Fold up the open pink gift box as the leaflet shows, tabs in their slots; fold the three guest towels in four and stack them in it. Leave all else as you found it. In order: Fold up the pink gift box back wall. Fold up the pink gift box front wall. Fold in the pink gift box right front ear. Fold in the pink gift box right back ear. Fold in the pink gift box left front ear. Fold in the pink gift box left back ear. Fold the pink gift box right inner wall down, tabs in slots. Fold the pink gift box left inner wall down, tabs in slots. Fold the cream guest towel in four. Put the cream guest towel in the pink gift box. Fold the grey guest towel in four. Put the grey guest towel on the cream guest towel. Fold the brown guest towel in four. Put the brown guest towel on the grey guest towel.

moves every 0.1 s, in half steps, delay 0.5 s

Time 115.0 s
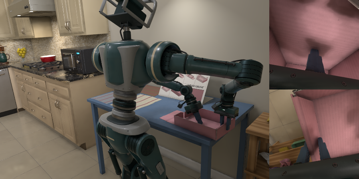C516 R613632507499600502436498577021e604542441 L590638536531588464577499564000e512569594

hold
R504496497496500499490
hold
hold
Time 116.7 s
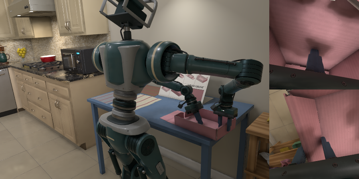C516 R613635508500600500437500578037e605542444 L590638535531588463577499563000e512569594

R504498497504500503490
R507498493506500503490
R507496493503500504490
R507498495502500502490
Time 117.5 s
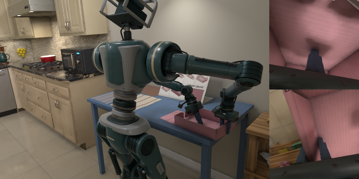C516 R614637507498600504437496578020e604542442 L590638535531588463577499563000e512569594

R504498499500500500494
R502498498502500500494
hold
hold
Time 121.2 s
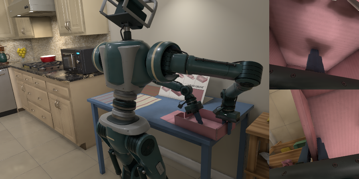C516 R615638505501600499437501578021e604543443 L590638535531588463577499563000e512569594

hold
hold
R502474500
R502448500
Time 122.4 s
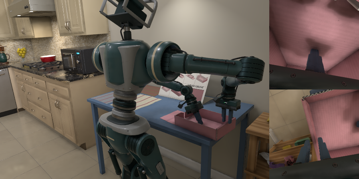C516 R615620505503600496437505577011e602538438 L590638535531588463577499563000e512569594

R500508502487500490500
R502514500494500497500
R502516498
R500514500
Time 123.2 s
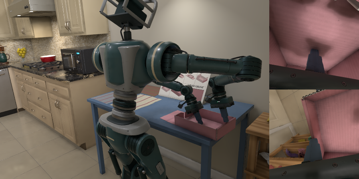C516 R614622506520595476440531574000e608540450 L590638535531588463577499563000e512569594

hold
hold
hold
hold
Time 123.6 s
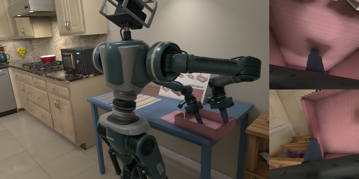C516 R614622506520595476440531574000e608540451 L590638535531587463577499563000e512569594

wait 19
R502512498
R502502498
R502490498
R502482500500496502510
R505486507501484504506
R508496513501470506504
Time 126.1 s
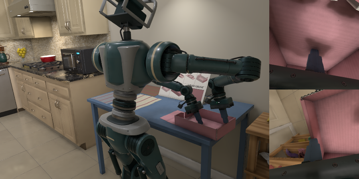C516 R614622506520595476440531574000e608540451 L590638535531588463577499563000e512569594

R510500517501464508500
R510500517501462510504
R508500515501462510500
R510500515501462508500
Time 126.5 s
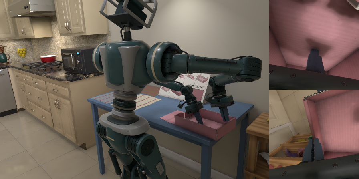C516 R615620507520596478434530569006e607539449 L590638535531588463577499563000e512569594

R510500515501462508500
R510502517501462508505
R508502515501464508500e501494504
R508500517501464508500e502492502
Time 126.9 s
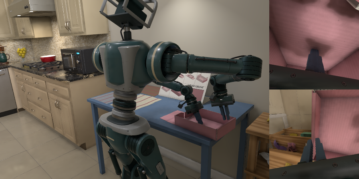C516 R616619510519597483417525550009e607539449 L590638535531588463577499563000e512569594

R508500515501462508500e502492502
R508502515501462510505
R508500515501462510500
R508500515501462508503
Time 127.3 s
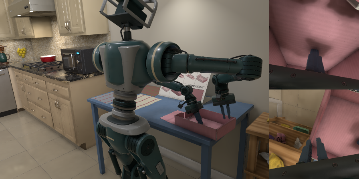C516 R618619513517598489405520525014e607538449 L590638535531588463577499563000e512569594

R508500515501462508500
R508502515501464510500
R508502515501464510500
R508500513501462508505
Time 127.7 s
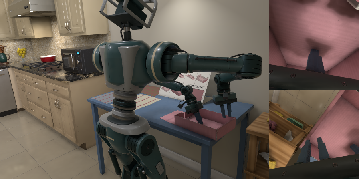C516 R619619516513599494401513497019e608537450 L590638535531588463577499563000e512569594

R506500513501462508500
R506500515501462508503
R508500515503462508500
R508500513501466508500
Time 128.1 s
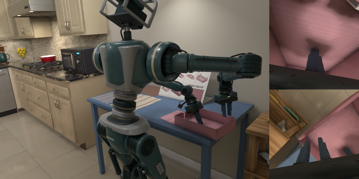C516 R621619519508600497405507470022e608537452 L590638535531588463577499563000e512569594

R505502509499478506500
hold
hold
hold
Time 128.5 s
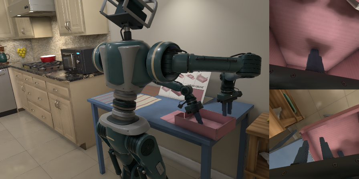C516 R622618523502600500417502444030e609537453 L590638535531588463577499563000e512569594

L493510507
L493496509
L493484509
L493472505
L488460513
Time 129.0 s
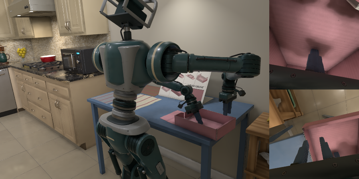C516 R622618524500600500423500436030e609537455 L590638535531588463577499563000e512569594

L483452524
L478448529
R497500504 L476448529
R489500521e506496519 L478448529e483466540
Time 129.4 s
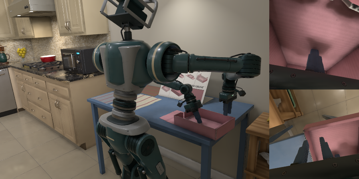C516 R623618524500600500423500437030e609537455 L588635537530588464577500564000e512567597

R480502544e509498538 L476452531498498502500
R476502555e510504548 L462468545495490505500
R476502555e508506547 L450488560491480509500
R477502553e507502551 L443496567491474509500
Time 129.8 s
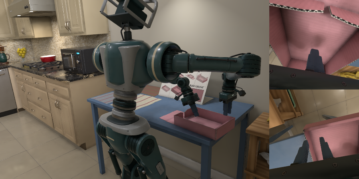C516 R622618524500600500423500437030e609537455 L584623542530588464577499564000e508562605

R476502555 L443498567491474509500
R475502555 L443498567490474511500
R475504551 L443498567489474511500
R483514534 L441496567489474509500
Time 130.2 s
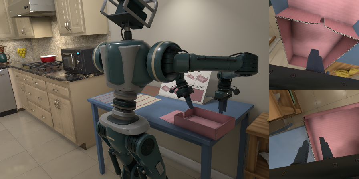C516 R617618536500600499423499437030e611538464 L575616553531588463570505571000e500557615

R492526517 L443496567491474509500
R495532507 L443498567490474511500
R493532505 L443500567489474511500e421484520
R495532505 L447504562487474510500
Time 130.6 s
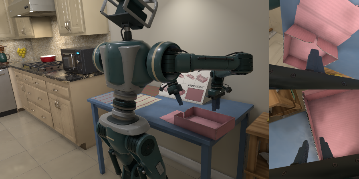C516 R612619546500600499423499437030e612539475 L563615566532587463556514582000e483557625

R495532507 L453510552487474510500
R493534505 L457516549485474510500
R495530505502500498490 L457516549485474510500
R497518504 L455514549485474510500
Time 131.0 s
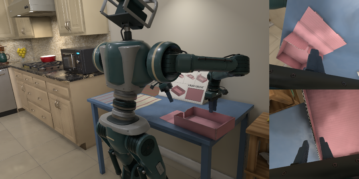C516 R611625548500600499423499437030e611542479 L550615580533587463537524590000e465555631

R500506502500500500482 L455514549485474510500
L455516551485474510500
R500500500500500500489 L455516549485474510500
L457514549484474512500
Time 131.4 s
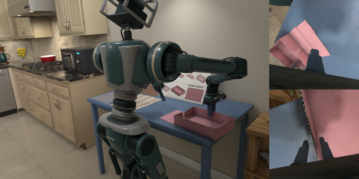C516 R610632550500600500423500437028e610546481 L540617591535585460517536592000e451554631

R500500500 L457514549484474512500
L455516551485474510500e463488493
L455516551485474510500e465486493
L457514549485474510500
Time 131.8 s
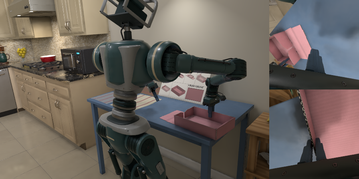C516 R609633550500600500423500437003e610546482 L529621603537582457494549587000e439553630

L457514549485474510500
L455516551487474510500
L455516551487474510500
L457516549485474510500
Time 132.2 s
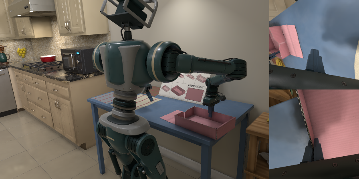C516 R609633550500600500423500437002e610546482 L521623613539580455476556579000e431551628

L459514547485476510500
L474508529491484507500
hold
L500500500
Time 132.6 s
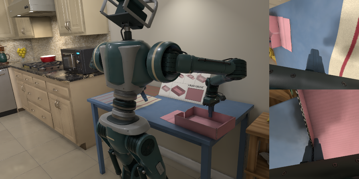C516 R609633550500600500423500437002e610546482 L511627623542578454457562566000e425550626

hold
hold
hold
hold
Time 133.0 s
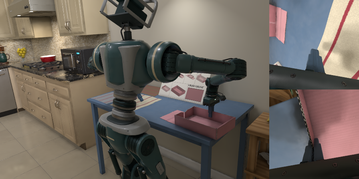C516 R609632550500600500423500437002e610546482 L505628629544577454447564555000e422549626

R498498500 L498498498
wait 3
R500492500
R500484500
R500480500502500502500
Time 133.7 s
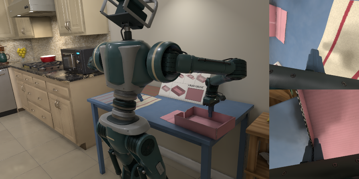C516 R609632550500600500423500437002e610546482 L505628629544577454447564555000e422549626

R498480502
R490482513
R483486524500498502500e500490518
R478488529e499492524
R478488531502498502500e499494526
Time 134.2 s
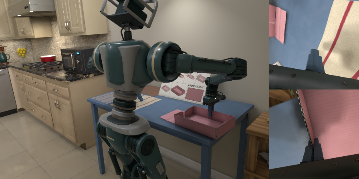C516 R609630550500600500423500437002e611545481 L505628629544577454447564555000e422549626

R469492538502498502500
R461496549502496502500
R456500555502496502500
R456500555504498503500
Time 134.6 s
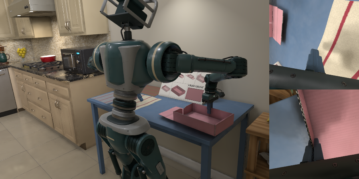C516 R607627553499600501423500436002e611543484 L505628629544577454447564555000e422549625

R458500555504498503500
R458498555502496502500
R456498555502496502500
R456498555e477504553
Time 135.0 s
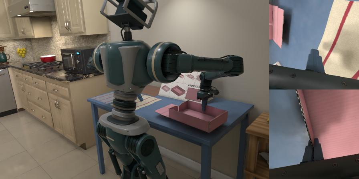C516 R598625564497600502425500434002e609544493 L505628629544577454447564555000e422549625

R456500555502498502500e475502551
R459500551504496503500e476504547
R469504538
R479506523504498503500 L500500500
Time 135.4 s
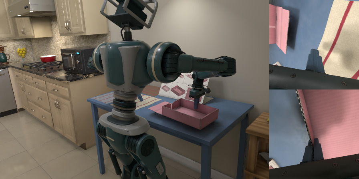C516 R590625574496600504426499433002e605547503 L505628629544577454447564555000e422549625

R484510516
R486508514
R490504511
hold
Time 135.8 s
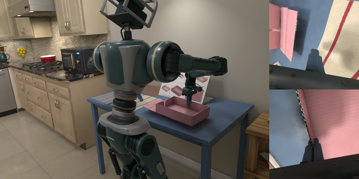C516 R581625585494600506427500431002e600548513 L505628629544577454447564555000e422549626

hold
hold
L512514487
L524526475
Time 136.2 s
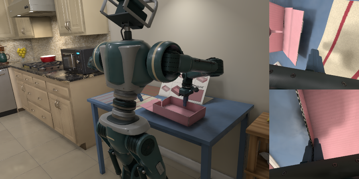C516 R578627589493600507428500431002e598549516 L505628629544577454447564555000e422549626

L529532467
L526530469
L524520473
L519508478
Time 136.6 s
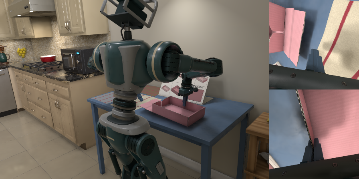C516 R578627589493600507428500431002e598549516 L506629628544577454447564555000e423550626

L519502480e513500506
L519502480
L517500482
L512500487
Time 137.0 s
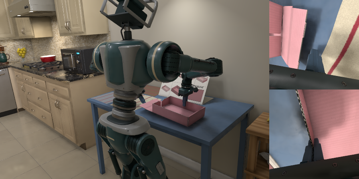C516 R578627589493600507428500431002e598549516 L512635621544577454447564555000e427554626

L507500493
hold
R496500501502500502500
R496500501
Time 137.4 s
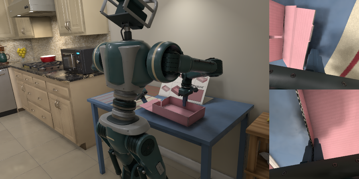C516 R578627589493600507428500431002e598549516 L515636618544577454447564556000e429554627

hold
R496500501500500502511
hold
R498502502500500502522
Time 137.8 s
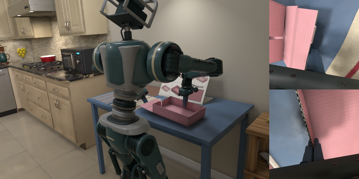C516 R578627589494600507428500431002e598549516 L516636617544577454447564555000e430555627

R500504500
R500502500
R500482498
R503460496
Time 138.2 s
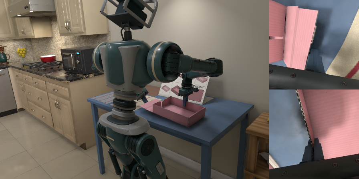C516 R578627589493600507428500431017e598549516 L516636617545577454447564555000e430555627

R504450497
R504450497
R503450496e509468495
R501454496502500500500
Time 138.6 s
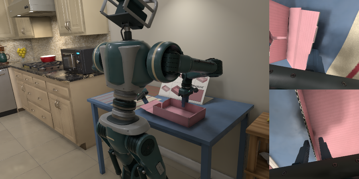C516 R578626589493600507428499431026e598549515 L516636617544577454447564555000e430555627

R487476480505500505500
R469502464509500509500
R461516457511500511500
R459516456511500511500
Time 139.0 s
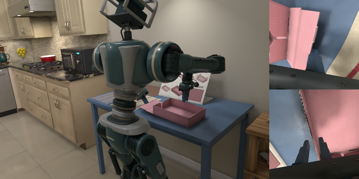C516 R578615588493599507428500431026e601543513 L516636617544577454447564555000e430555627

R461514457511500511500
R463516459511500511500
R472528470511500510500e509516463
R482542482511500510500
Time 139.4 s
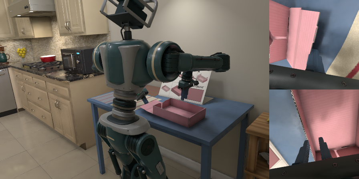C516 R572614581487598514428500431026e605543506 L516636617544577454447564555000e430555627

R487546488509500509500
R489546489509500509500
R489546489509500509500
R489544489509500507500
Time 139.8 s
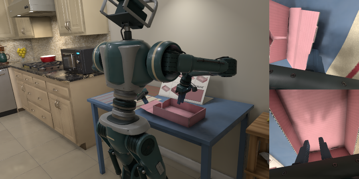C516 R566618573480596521428500431026e607547496 L516636617544577454447564555000e430555627

R493534493
R498524498
R500518502
R500518500
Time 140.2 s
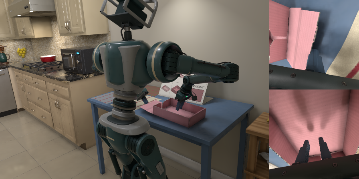C516 R563628571474593527428500431026e607554491 L516636617544577454447564555000e430555627

R500518500
R500518498
R500518498
R500518498
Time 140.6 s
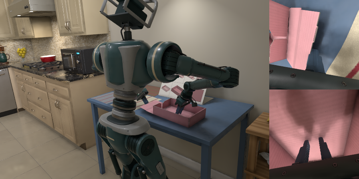C516 R562634570472591530428500431026e606557490 L516636617544577454447564555000e430555627

R500518498
hold
hold
L502494498
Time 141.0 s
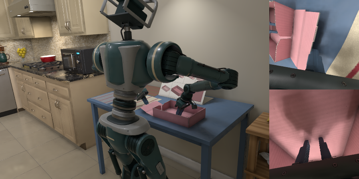C516 R562637570472591530428501431026e606559490 L516636617544577454447564555000e430555627

L504486497
L507476493
L511472489502500502500
L514470486505500505500
L516470484505500507510
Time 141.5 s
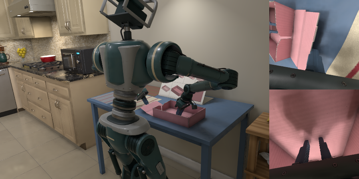C516 R562637570472591530428501431026e606559490 L516635617545577454447564555000e430554627

L516472484505500507500
L516476484507502507520
L514478486507502507500
L514480486507500507516
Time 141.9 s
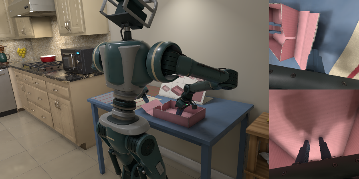C516 R562637570472591530428501431026e606559490 L518629615543579456446562557000e429552628

L514478486507500507500
L516476484509500509517
L516478484509500511500
L516478484509500509515
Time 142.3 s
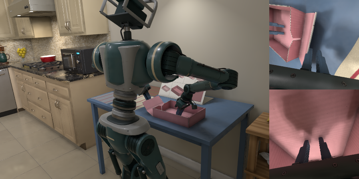C516 R562637570472591530428501431026e606559490 L521624612539583460443556560020e431550629

L518480482511500510500
L521480481513500512510
L523484479513502512500
L525488477511502511500e551494509
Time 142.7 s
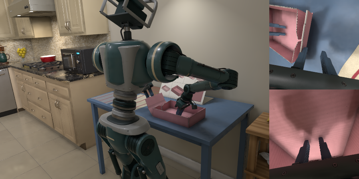C516 R562637570472591530428501431026e606559490 L524619609533588465439548563045e435548631

L528492471509500509500e556492507
L528494469509500509500
L526502473
L523510477
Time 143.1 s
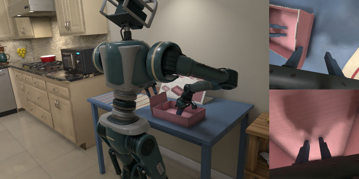C516 R562637570472591530428501431026e606559490 L527615605527592472436539566063e442547632

L521516481
L518520482500500500497
L518522484
L516526486500500500494
